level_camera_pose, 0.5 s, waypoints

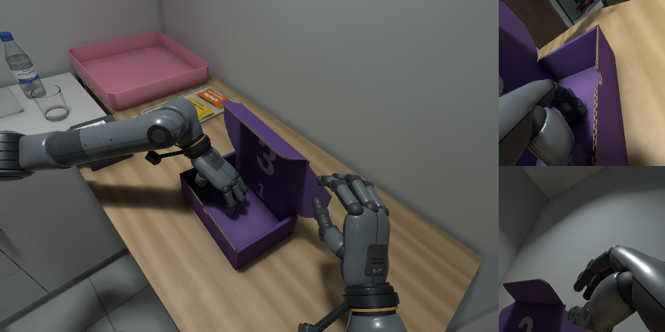R 140 324 273, -28 24 93, 21 -93 30, 21, tips 17 28 123, 25 67 125, 6 64 124, -14 65 121. L -37 533 410, 0 100 0, -89 0 45, 61, tips 16 -8 123, 27 -85 124, 6 -86 124, -16 -86 121. Base. Camera 551, 5 70 71, 100 -8 0
R535581318472524593521407530021t500500500i500500500m500500500r500500500 L491633353500600500411500545061t500500500i500500500m500500500r500500500 B500500500

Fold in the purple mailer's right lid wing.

R548599320502557582512418556021i500499500m500501500 L490635353500600499411500545062t500501500m500499500
